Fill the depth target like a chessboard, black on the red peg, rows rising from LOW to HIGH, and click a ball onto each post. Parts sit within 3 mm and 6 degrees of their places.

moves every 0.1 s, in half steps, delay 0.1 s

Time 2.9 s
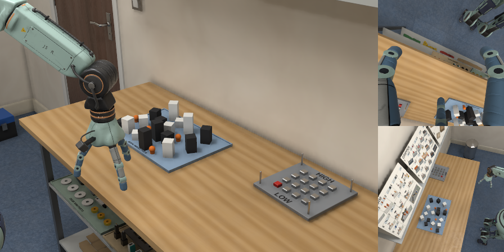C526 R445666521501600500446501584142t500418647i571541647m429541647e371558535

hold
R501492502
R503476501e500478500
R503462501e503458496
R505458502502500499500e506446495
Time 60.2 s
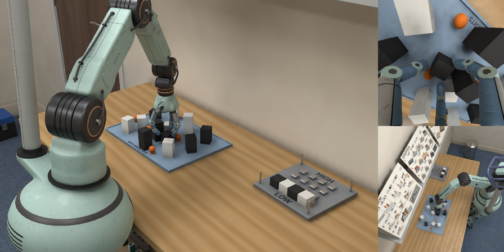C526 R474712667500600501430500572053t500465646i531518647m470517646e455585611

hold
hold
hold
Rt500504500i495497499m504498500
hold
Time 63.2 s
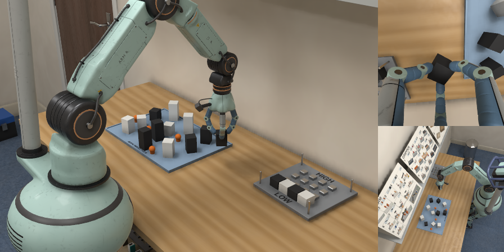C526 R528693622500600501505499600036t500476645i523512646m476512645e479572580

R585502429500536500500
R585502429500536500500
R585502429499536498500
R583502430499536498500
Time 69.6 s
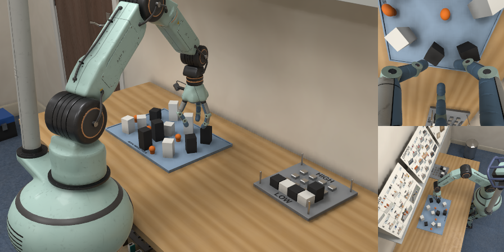C526 R497696657500600500595500530053t500466646i530517646m470518647e462577601

R421504575502508499500
R421504575501508502500
R421506575501508502500
R422506572500508500500
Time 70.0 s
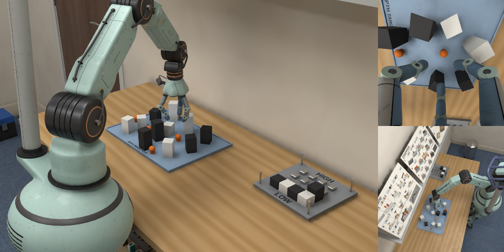C526 R479697674500600500597500524053t500466646i530517646m470518647e454583610

R421504575502508499500
R421506575503508501500
R421510575501506502500
R424514571501506502500
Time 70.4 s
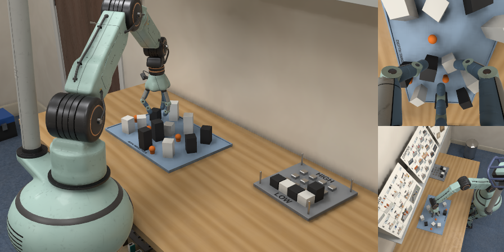C526 R461698690500600500598500518053t500466646i530517646m470518647e445592618

R427516569500506500500
R441516556
R460512537503502501500
R480506519
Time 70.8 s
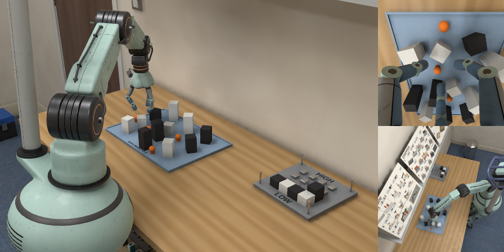C526 R447702703500600499599500515053t500466646i530517646m470518647e438603625

R492502506
hold
hold
R502514499
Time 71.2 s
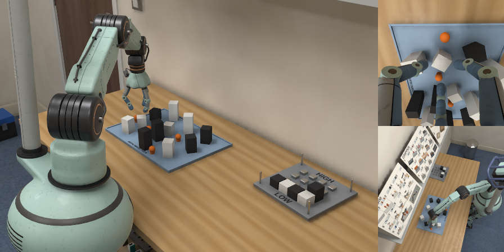C526 R445702705500600500599500515053t500466646i530517646m470518647e437604625

R502530499502502499500
R502540499
R500544500
R500538500
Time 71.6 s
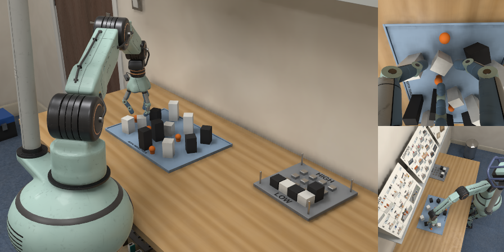C526 R446709705500600501599500514053t500466646i530517646m470518647e438608627

R500524500
hold
hold
R500500500
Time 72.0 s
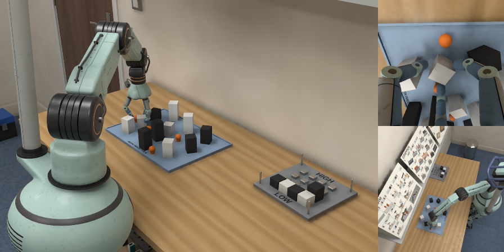C526 R445713705500600501599500514053t500466646i530517646m470518647e438610627

hold
Rt500505501i496498501m505497500
Rt500509501
Rt500505500i496498500m505497500
Rt500504500i495497500m505497500
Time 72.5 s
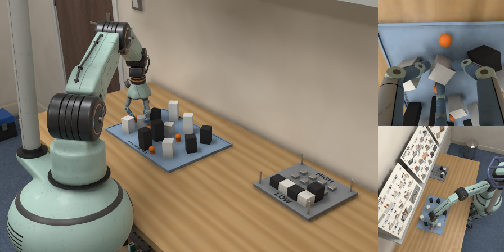C526 R445713705500600501599500514043t500472647i527515647m474515647e438610627

Rt500504499i495497499m504497499
Rt500509497i489494496m511494496
R500498500t500514494i482490491m518490491
R500482500t500516493i478488489m522488489
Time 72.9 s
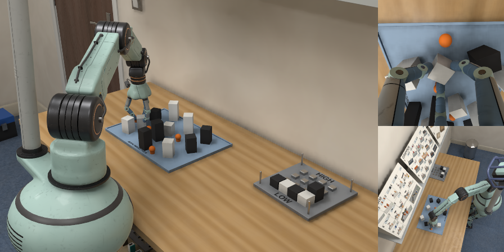C526 R445713705500600501599500514036t500476646i524513646m476513646e438610627

R502460499
R507432492500502500500m521490490
R516414483500504500500
R539420465498510501500
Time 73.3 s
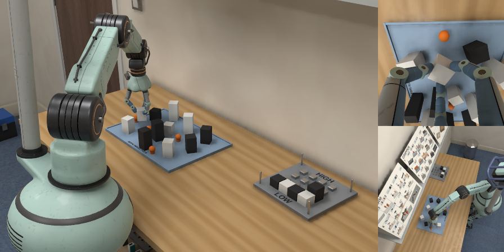C526 R447699703500600502599499512035t500477645i524513646m477512646e438599624

R558440447498516501500
R571460436500518500500
R575476431500518500500
R578488428498518501500
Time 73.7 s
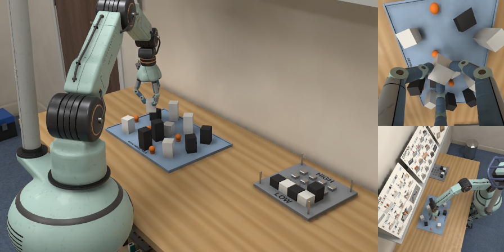C526 R462690690500600502600500500035t500477645i524513646m477513646e446585614

R578496428497518499500
R579502430497518499500
R578502428498518501500
R576502429500518500500t500514494i478490490
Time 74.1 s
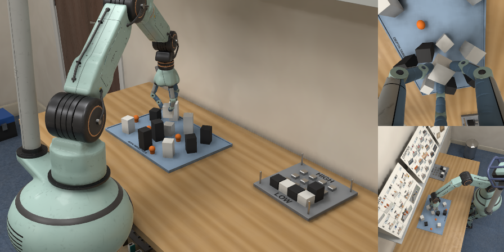C526 R479690674500600501599500486035t500477645i524513646m477513646e454578606

R578504428499518498500
R578504428497518499500
R578504428498518501500
R579502430500518500500
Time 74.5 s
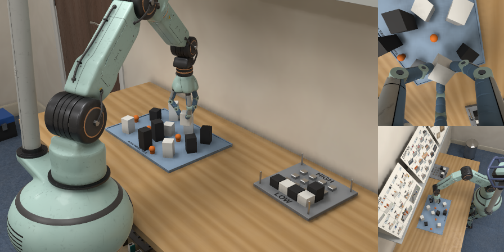C526 R497691658500600501596501472035t500477645i524513646m477513646e462575598

R579502430500518500500
R578504428499518498500
R578504428499518498500
R576504429500516500500m522490489
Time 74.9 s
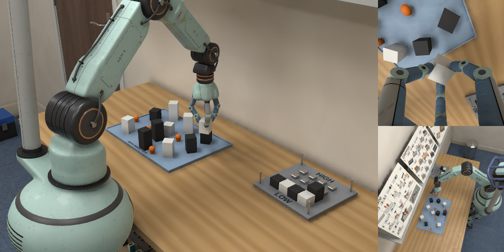C526 R514691642500600501591501459035t500477645i524513646m477513646e471573590

R578504428498516501500
R579504430497518499500
R577504431499518498500
R576504429500518500500
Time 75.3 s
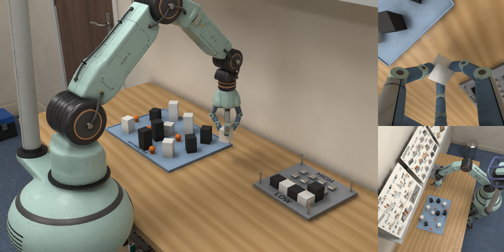C526 R531692627500600501585501448035t500477645i524513646m477513646e479575583

R578504428500518500500
R579502430499518498500
R579504430499518498500
R577504431500518500500
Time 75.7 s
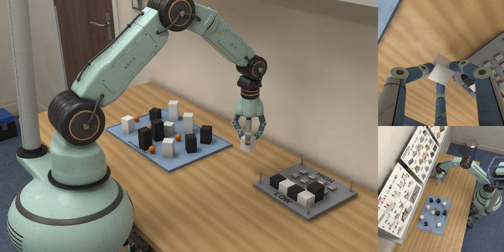C526 R549693611500600501577501436035t500477645i524513646m477513646e488579575

R578504428500518500500
R578504428497518499500
R579506430497518499500
R579508430499518498500i477491489m522491489
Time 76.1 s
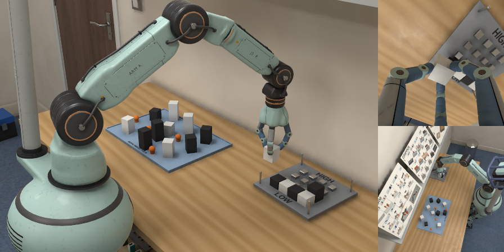C526 R566694595499600500567501426035t500477645i524513646m477513646e497586568

R577510431499516498500
R574514432500514500500
R566516440500512500500
R548514456
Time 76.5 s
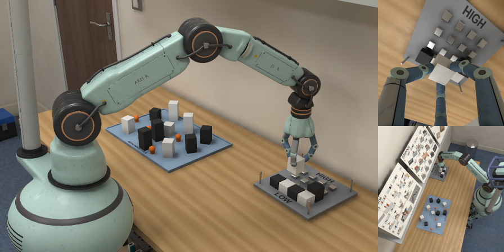C526 R582697580499600501559501419035t500477645i524514646m477513646e506597561

R527508473499502498500
R513504489
hold
R500500500
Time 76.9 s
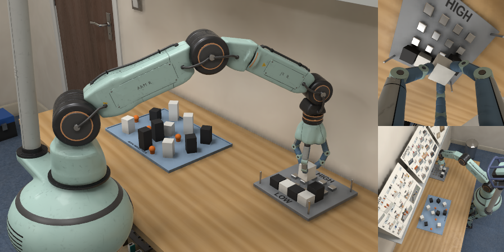C526 R586698577499600500558501419035t500477645i524514646m477513646e508601559

hold
R500502500
R498516501499500498500
R497534499498500496500t500513494m523492489
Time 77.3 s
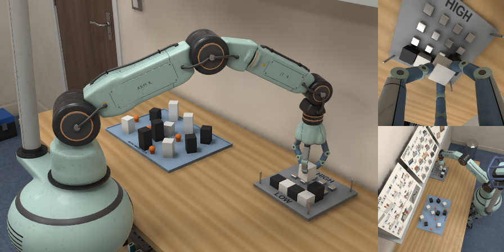C526 R586700577500600500558500419035t500477645i524514646m477513646e508601559

R498546501
R498548501
R500538500
R500526500
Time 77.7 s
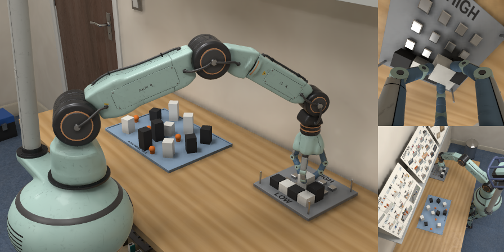C526 R586709577501600499558499419035t500478645i524514646m477514646e510606560

R500516500
R500514500
R500510500
hold
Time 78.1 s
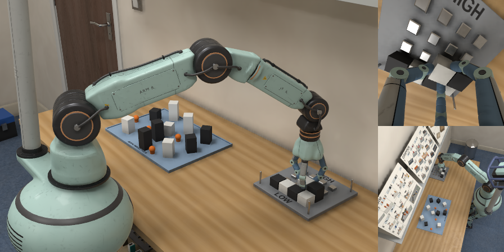C526 R586712577501600500558499419035t500478645i524514646m477514646e511607560

hold
Rt500506498i488495496m512495496
Rt500499500i499500500m501500500
Rt500498500i502501500m498501500
Rt500496500i503502500m497502500
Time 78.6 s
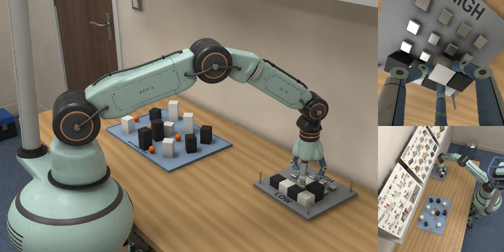C526 R586712577501600499558499419039t500476645i526514647m475514646e511607560

Rt500496500i503502500m497502500
Rm497502500
Ri500501500m497502500
hold
R500488500t500495501i502501500m495503501
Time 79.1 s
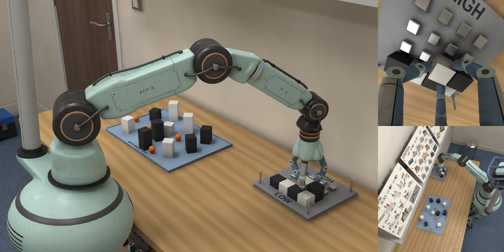C526 R586712577501600499558499419045t500472646i528516647m473516646e511608560

R500468500t500494501m495504501
R492446511500494500500i502501500m498502501
R476426528502486499500t500497500m501500500
R458424545501478497500m501499500
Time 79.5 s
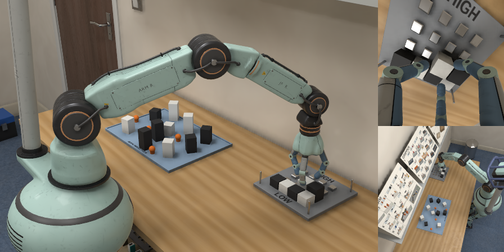C526 R584704578501600500561499421054t500466646i530517647m469519647e507599561

R442440564501470497500
R431462577502466499500
R428480580502466499500
R427490583502464499500
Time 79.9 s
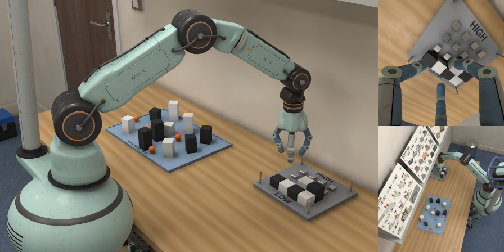C526 R571692593504600501577498436054t500465646i530517647m469518647e497585568

R427498583501466497500
R426502581501466497500
R425500584501466497500
R425500584501464497500
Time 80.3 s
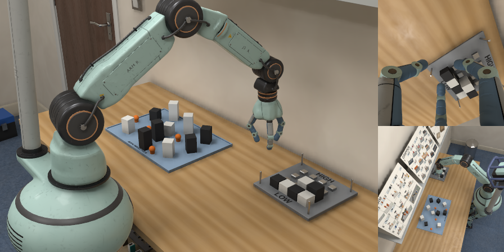C526 R555692611506600503591496459054t500465646i530517647m469518647e488579576

R426502581501464497500
R427502583503466496500
R427502583501466497500
R425502584501464497500
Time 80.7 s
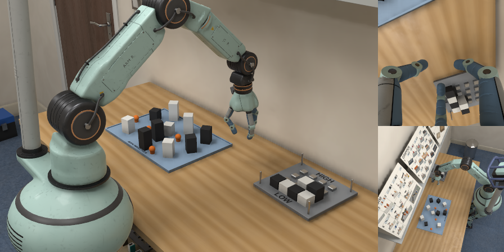C526 R539692630508600505599493485054t500465646i530517647m469518647e479576584

R426502581501466497500
R425502582501466497500
R427502583500466496500
R427500583500466496500
